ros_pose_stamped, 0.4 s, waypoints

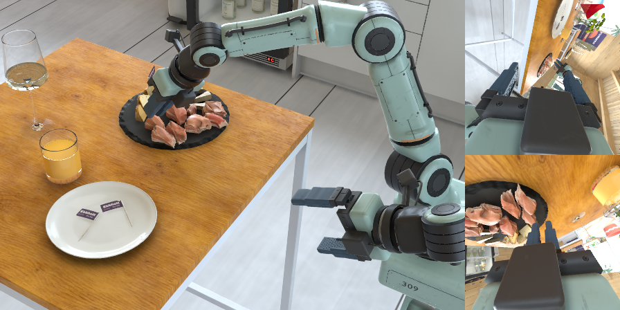R 130 -687 87, 2 -57 -82, 92 -32 25, 14. L 306 -250 137, -10 -89 -45, 12 -46 88, 94. Camera 1014 -2 864, -68 -38 -63, -51 86 2
right_pose: {position: {x: 0.1298, y: -0.6870, z: 0.0872}, orientation: {x: 0.797, y: 0.526, z: -0.153, w: 0.255}}
right_gripper: {position: 0.0144}
left_pose: {position: {x: 0.3064, y: -0.2501, z: 0.1367}, orientation: {x: 0.852, y: 0.025, z: -0.075, w: 0.518}}
left_gripper: {position: 0.0940}

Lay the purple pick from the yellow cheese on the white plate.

right_pose: {position: {x: 0.0442, y: -0.7357, z: 0.0728}, orientation: {x: 0.634, y: 0.609, z: -0.388, w: 0.278}}
left_pose: {position: {x: 0.3066, y: -0.2502, z: 0.1367}, orientation: {x: 0.852, y: 0.025, z: -0.074, w: 0.518}}
